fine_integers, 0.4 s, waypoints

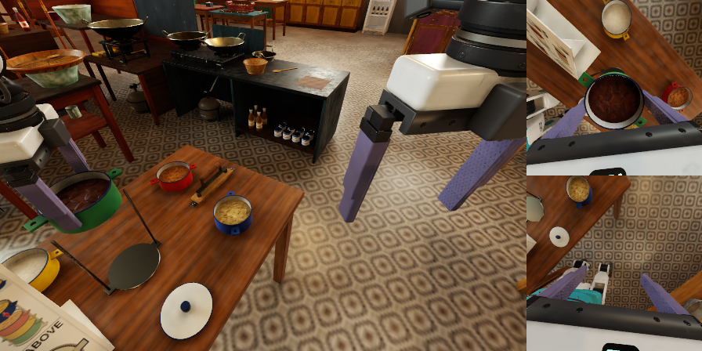R 311 -206 1144, 0 0 -100, 0 -100 0, 128. L 495 312 1028, 0 0 -100, 98 20 0, 122. Base. Camera 153 -11 1358, 73 -10 -68, -13 -99 0
31075,-20577,114405,-31414,3,5,12800,49486,31195,102759,-19809,-24372,-9,12248,0,0,0

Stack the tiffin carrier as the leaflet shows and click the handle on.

31062,-20569,114409,-31415,1,1,12800,49324,31239,87993,-19840,-24348,-1,9977,-21,-1,3
